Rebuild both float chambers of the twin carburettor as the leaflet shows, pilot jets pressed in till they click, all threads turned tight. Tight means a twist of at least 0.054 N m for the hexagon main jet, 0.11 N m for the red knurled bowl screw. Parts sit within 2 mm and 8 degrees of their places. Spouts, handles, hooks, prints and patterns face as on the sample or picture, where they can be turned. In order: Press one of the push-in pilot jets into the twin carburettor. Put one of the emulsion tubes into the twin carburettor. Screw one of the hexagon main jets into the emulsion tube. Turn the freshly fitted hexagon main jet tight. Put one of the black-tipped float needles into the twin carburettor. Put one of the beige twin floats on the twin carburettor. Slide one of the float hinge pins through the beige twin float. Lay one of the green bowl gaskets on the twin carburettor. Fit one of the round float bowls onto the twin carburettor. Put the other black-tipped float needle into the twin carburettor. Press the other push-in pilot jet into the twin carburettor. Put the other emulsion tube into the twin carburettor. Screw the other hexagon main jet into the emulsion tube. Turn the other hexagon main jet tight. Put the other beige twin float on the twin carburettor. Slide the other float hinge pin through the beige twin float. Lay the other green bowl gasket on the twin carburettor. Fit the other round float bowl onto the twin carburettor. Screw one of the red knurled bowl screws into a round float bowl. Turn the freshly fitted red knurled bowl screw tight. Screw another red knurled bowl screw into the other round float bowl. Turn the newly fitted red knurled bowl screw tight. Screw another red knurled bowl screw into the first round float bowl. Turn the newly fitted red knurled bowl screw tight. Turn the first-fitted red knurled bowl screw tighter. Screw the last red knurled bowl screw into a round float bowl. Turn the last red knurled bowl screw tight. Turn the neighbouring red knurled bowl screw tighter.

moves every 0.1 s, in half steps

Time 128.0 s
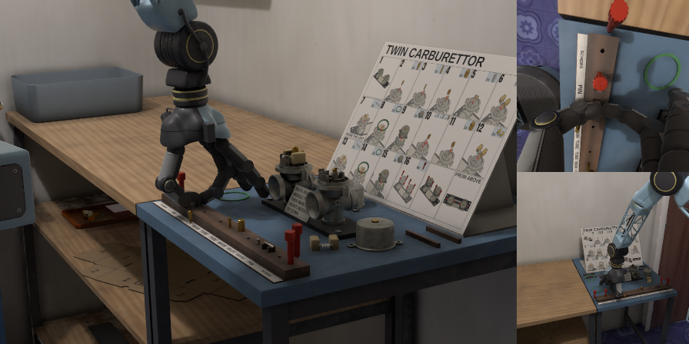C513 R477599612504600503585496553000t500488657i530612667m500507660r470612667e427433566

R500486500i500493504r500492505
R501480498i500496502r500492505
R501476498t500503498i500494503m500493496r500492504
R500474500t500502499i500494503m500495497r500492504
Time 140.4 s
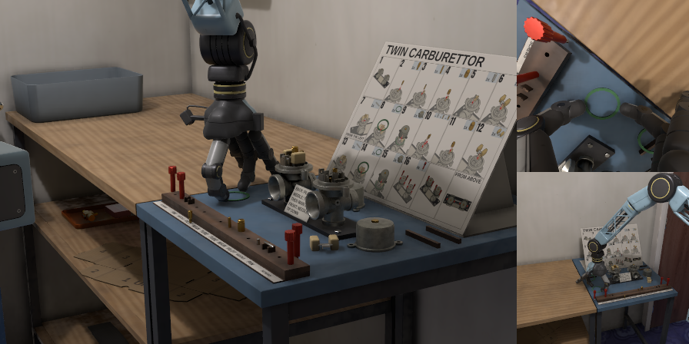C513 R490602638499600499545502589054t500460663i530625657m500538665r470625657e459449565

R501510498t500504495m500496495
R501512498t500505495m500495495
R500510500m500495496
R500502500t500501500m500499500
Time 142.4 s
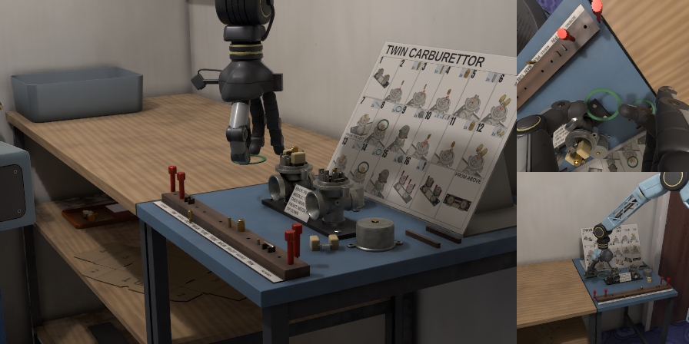C513 R500582630499600498522502598050t500462661i530602674m500535661r470602674e463437552

R573428444498450499500
R572446441498452499500
R568472446497454501500
R553498458497464501500
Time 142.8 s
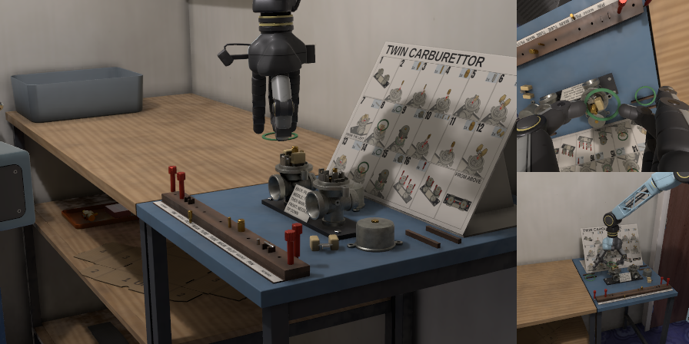C513 R514570619500600498488502599050t500462661i530602674m500535661r470602674e470431539

R530518478498480499500
R509522492
R498512499500498500500m500492498
R500502500500500500500
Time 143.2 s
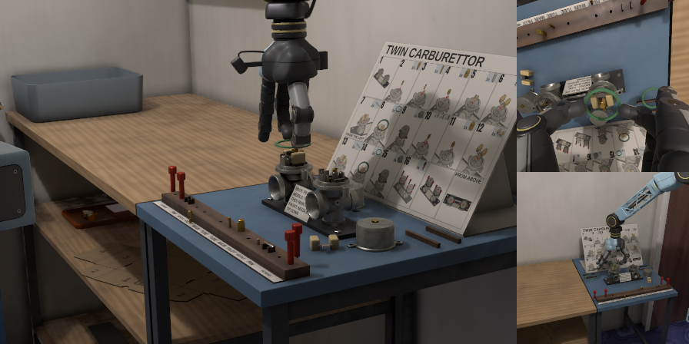C513 R518573616500600497478503598050t500462661i530602674m500535661r470602674e473432538

hold
hold
R500510500
R503520497
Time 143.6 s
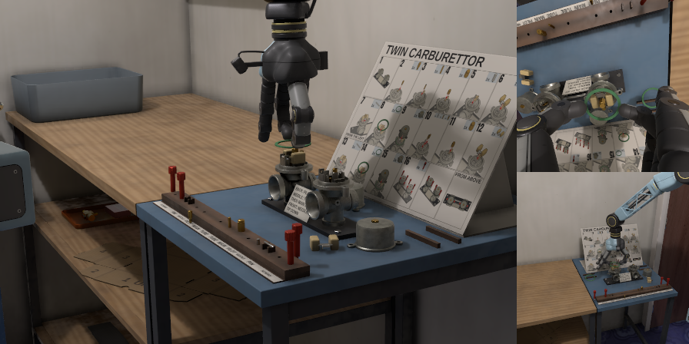C513 R518574616501600497479503598050t500462661i530602674m500535661r470602674e473433538

R503532499
R500534500
R500532500
R500524500
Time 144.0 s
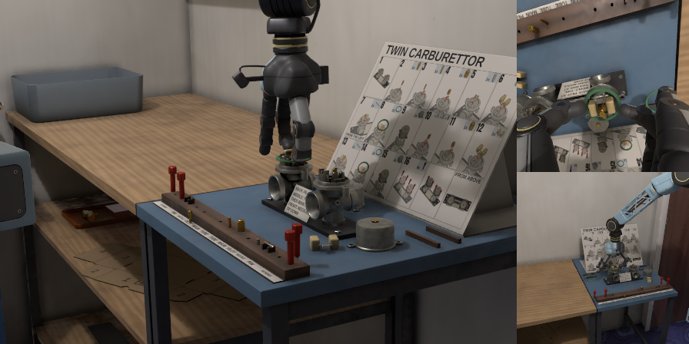C513 R518580616500600497479503598050t500462661i530602674m500535661r470602674e475436541

R501518498
R500512500
R500506500
R500502500
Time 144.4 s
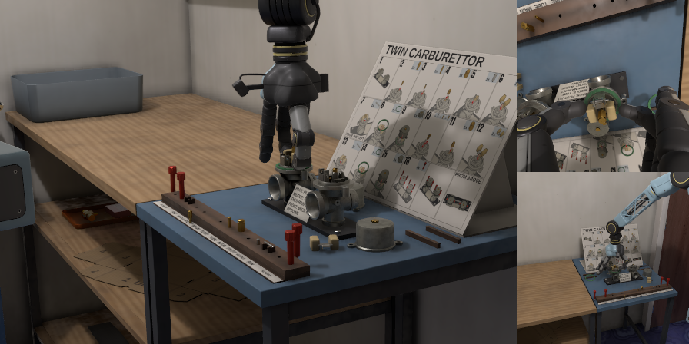C513 R518583616500600497479503598050t500462661i530602674m500535661r470602674e476437542

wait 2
R500498500t500503499i500503498m500496499r500503498
Rt500499500i500501500m500499500r500501500
R500496500t500499501m500501501
R501492498m500501502
R501486498t500498503i500503498m500503504r500503498
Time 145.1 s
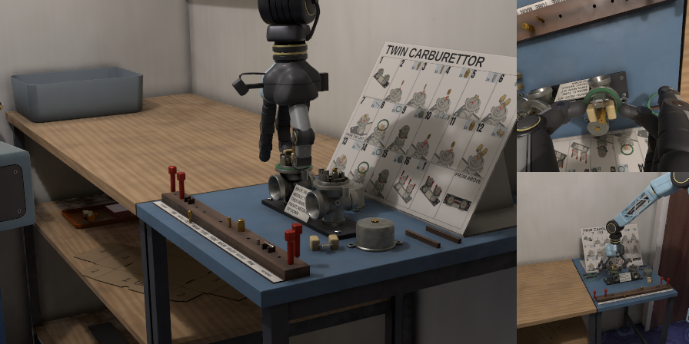C513 R518582616501600497479503598052t500461661i530602674m500536662r470602674e475437541

R500484500i500513492m500503505r500513492
R500488500i500516489r500516489
R500496500i500516488r500516488
Ri500511491r500511491
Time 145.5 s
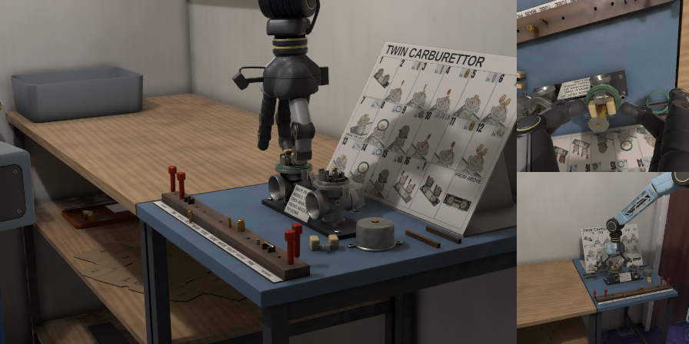C513 R518580616501600497479503598057t500459664i530617664m500539667r470617664e475436540

hold
Rt500499500i500505496r500505496
R506496500500496500500t500497505m500503505
R516492501500490500500t500495507i500505496m500504507r500505496
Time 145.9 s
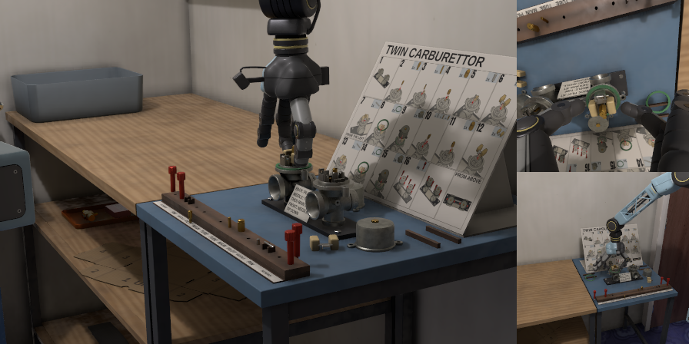C513 R519580616501600497477503597061t500457667i530621660m500541670r470621660e475436540

R541494505502476501500i500504496r500504496
R569504508504458501500
R589514510503448503500m500500501
R591522511501448503500
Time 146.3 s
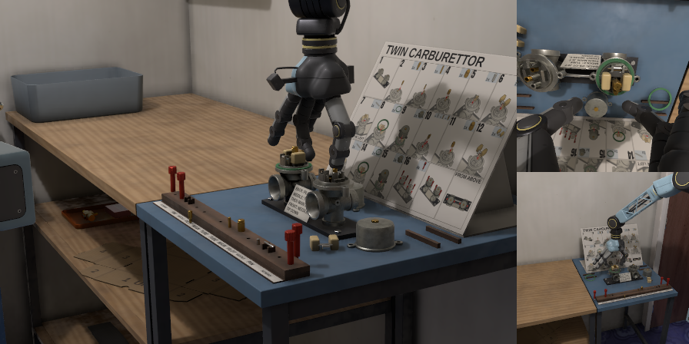C513 R533581618500600499450500587067t500453672i530624657m500544674r470624657e484442538

R571526508501458503500t500501500
R545524504502472501500
R521516500
R506506502501496498500
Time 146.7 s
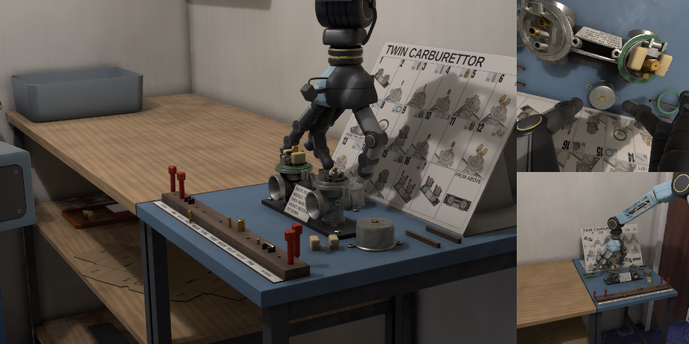C513 R541585619499600500436499577066t500454672i530624657m500544674r470624657e492450537

hold
R500500500
hold
R500502500
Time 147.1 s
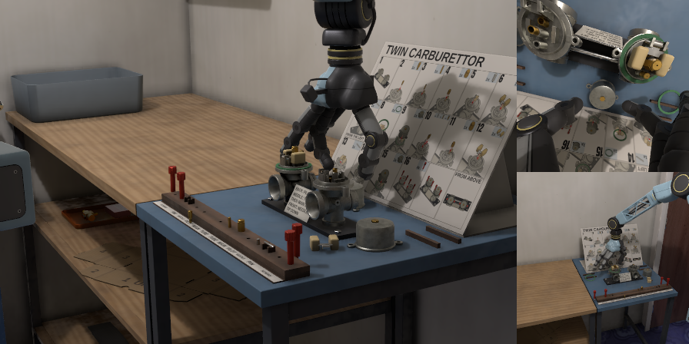C513 R541585619499600500436500577066t500454672i530624657m500544674r470624657e492451537

R502512501500502500500
R504528501500506500500
R504546501
R502556501
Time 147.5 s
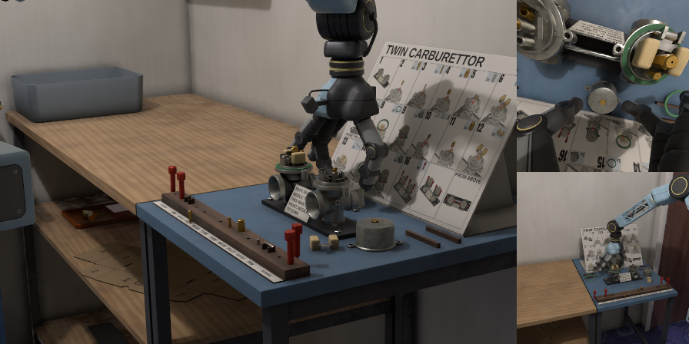C513 R542591619499600500438500579066t500454672i530624657m500544674r470624657e493454538

R500550500
R498534499
R497516501
hold
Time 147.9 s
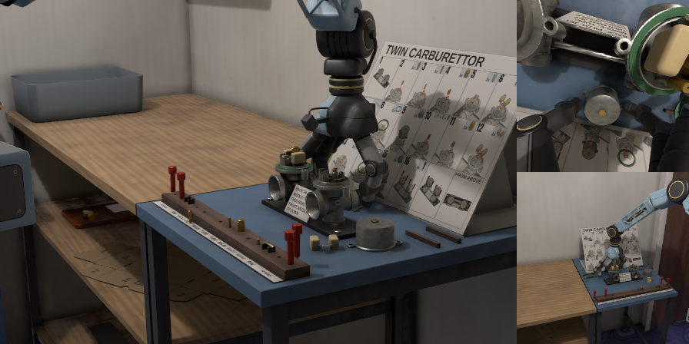C513 R541598619499600500438500579066t500454672i530624657m500544674r470624657e494458540

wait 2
Rt500502497m500498497
Rt500505492m500495492
Rt500505492
Rt500504493m500496492
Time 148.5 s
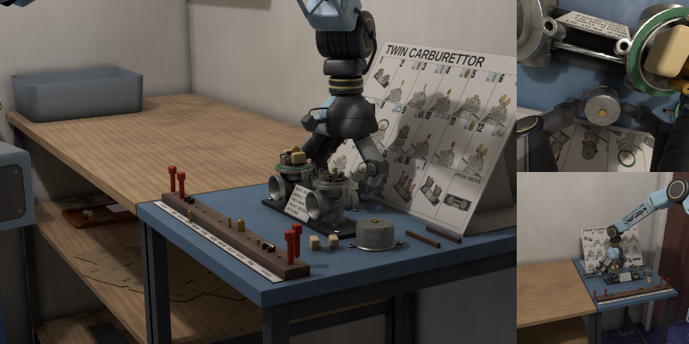C513 R541598619499600500438500579057t500458666i530624657m500539668r470624657e494458540

Rt500502497m500496493
Rt500500504m500497500
Rt500502506i500495504m500493502r500495505
Rt500507504i500493506m500488501r500493506
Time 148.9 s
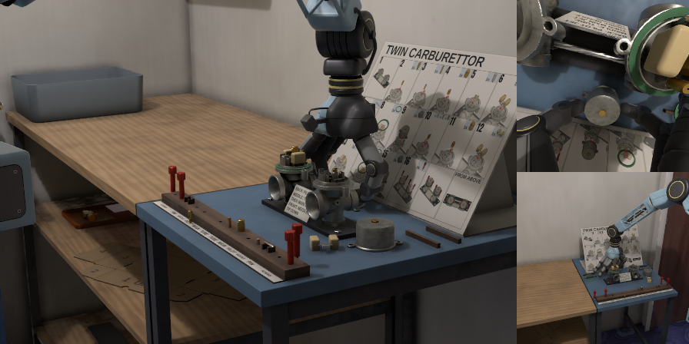C513 R541598619499600500438500579055t500459666i530624658m500537665r470624657e494458540

Rt500508501i500492506m500488498r500493506
Rt500510497i500492506m500487494r500492506
Rt500510495i500492506r500492506
R501500498i500492505r500492506
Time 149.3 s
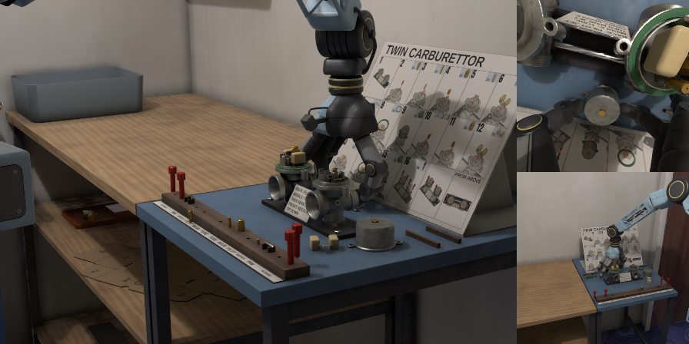C513 R541598619499600500438500579052t500460667i530613666m500536665r470613666e494458540

Rt500509495i500492505m500488495r500492505
R502494501i500492505m500488496r500492505
R500490500i500492505r500493504
R500482500i500492504r500493504
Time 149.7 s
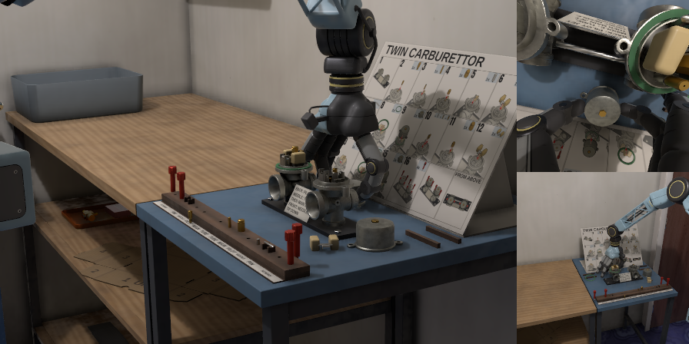C513 R541597619499600500438500579052t500460665i530603672m500536664r470604672e494457540

R500474500i500491504r500494503
R500468500
R500468500i500496502r500496502
R500478500r500496502
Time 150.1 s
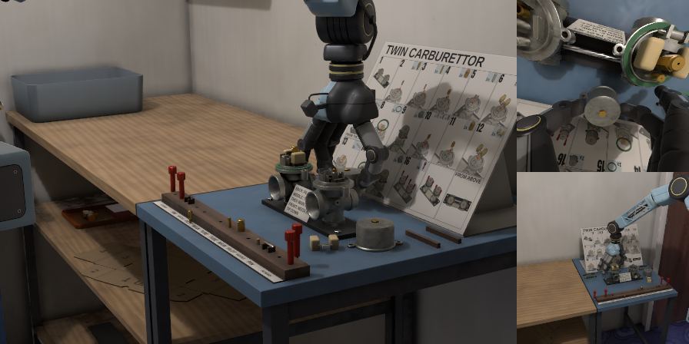C513 R541591619499600500438500579052t500460665i530596675m500536664r470599675e493454539

hold
R500498500
hold
hold
R500484500
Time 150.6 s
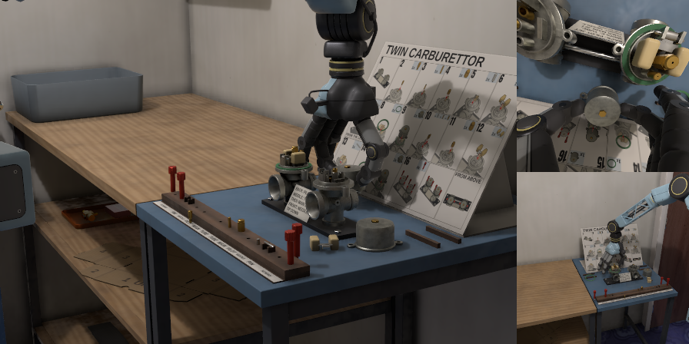C513 R542590619499600500438500579052t500460665i530595676m500536664r470596676e493454539

R496466499
R488432498502498501500
R472410495
R450402492502494501500
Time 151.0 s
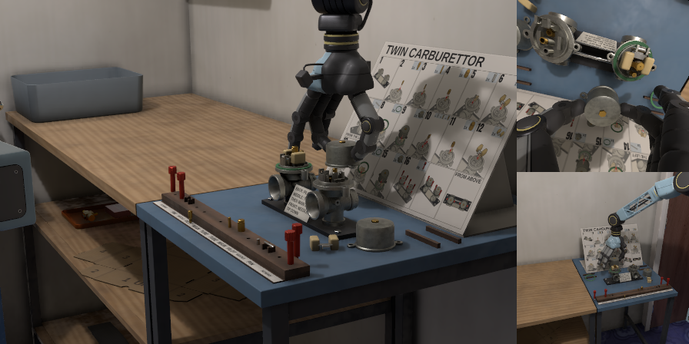C513 R538576619499600501437499578052t500460665i530595676m500536664r470596676e489446535

R423416490500492500500
R411446490502490501500m500489497r500499500
R411476488502490501500
R434502489
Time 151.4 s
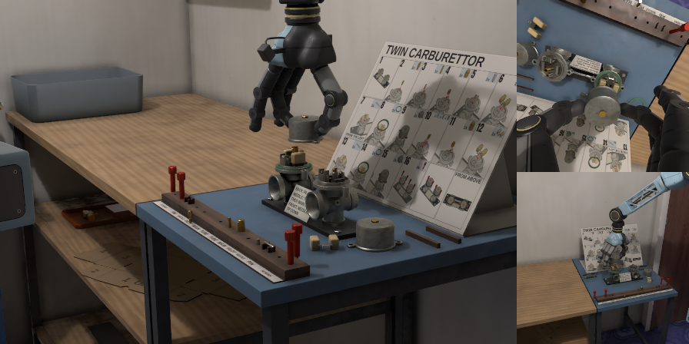C513 R521567616500600502432498573052t500460665i530595676m500536664r470595676e480432530

R459510495499496502500
R484508499
R494504498
hold
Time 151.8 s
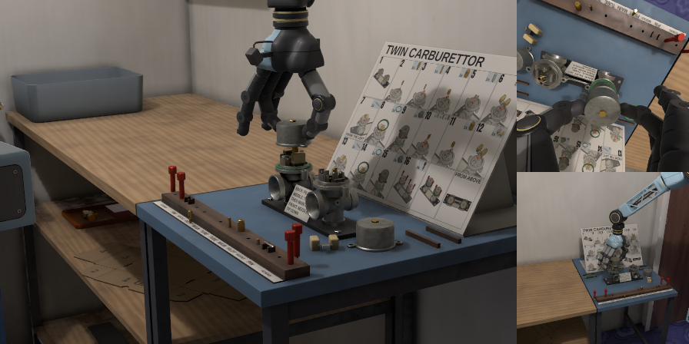C513 R518568616499600502431498573052t500460665i530595676m500536664r470595676e478431530

hold
hold
R500508500500498500500
R499518502
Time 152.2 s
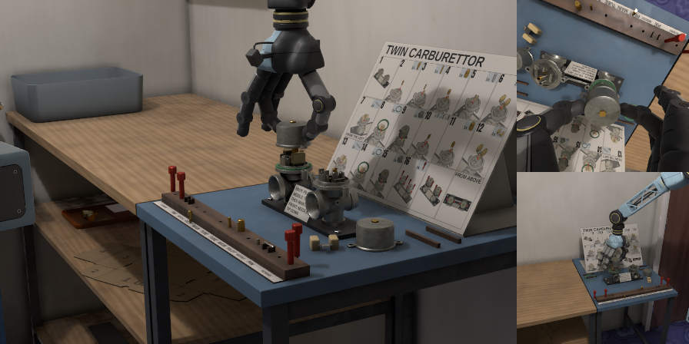C513 R518569616499600502431498572052t500460665i530595676m500536664r470595676e479431530

R499530502
R500534500
R500532500
R500526500
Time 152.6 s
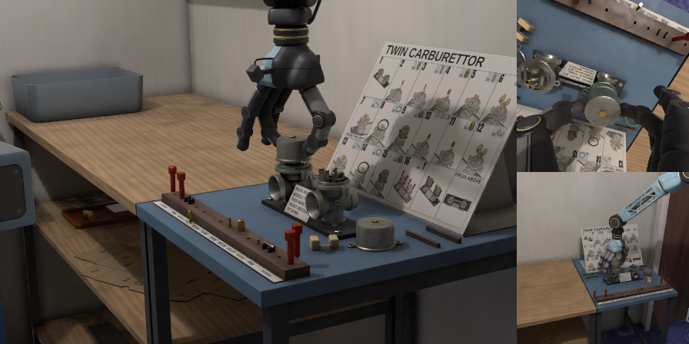C513 R518576616499600502431498572052t500460665i530595676m500536664r470595676e480434532

R500518500
R501512498
R501506498
hold
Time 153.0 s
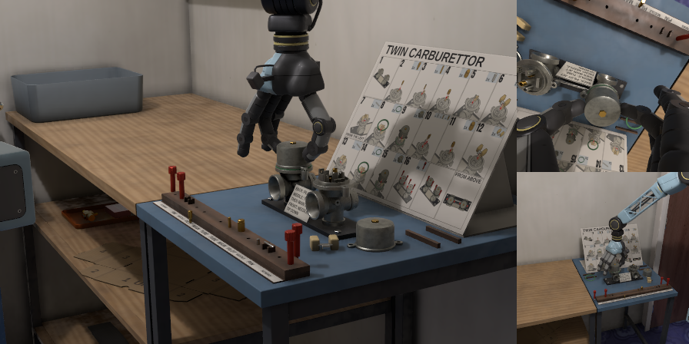C513 R518578616499600502431498572052t500460665i530595676m500536664r470595676e481435533

R500500500
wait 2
Rt500505499m500494499
Rt500501500m500499500
Rt500499501m500500501
Rt500500501m500500502
Rt500500502m500500503
Rt500500502m500501503
